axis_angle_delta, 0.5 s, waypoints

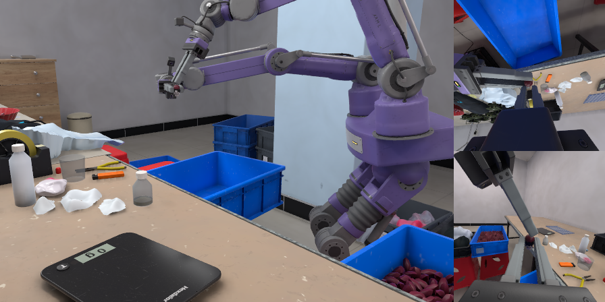R 600 160 205, -35 94 0, 94 35 1, 19. L 596 166 235, 44 32 -84, -58 81 0, 11. Camera 355 1376 333, 7 -96 -25, -100 -7 0

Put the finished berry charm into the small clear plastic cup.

right position: 0.0 0.0 0.0; rotation: -0.24 0.34 -0.91 0.2; gripper: 0.9
left position: -0.2 -0.1 0.0; rotation: 0.59 -0.81 0.05 9.7; gripper: 0.0
